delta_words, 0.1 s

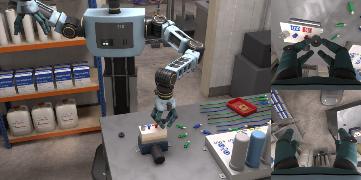R -458 418 1253, 0 100 0, 100 0 -3, 112, tips 19 -66 131, 19 66 131, -19 66 131, -19 -66 131. L 109 763 1031, 1 100 0, 94 -1 35, 22, tips 19 19 130, 19 -19 131, -19 -14 130, -19 13 130. Base. Camera 908, -1 50 87, 100 2 0

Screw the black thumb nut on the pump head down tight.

R right 0 tipaway 0r500500500 L left 3 near 1 cw 12 close 17t500478490i500533482m500528483r500471483
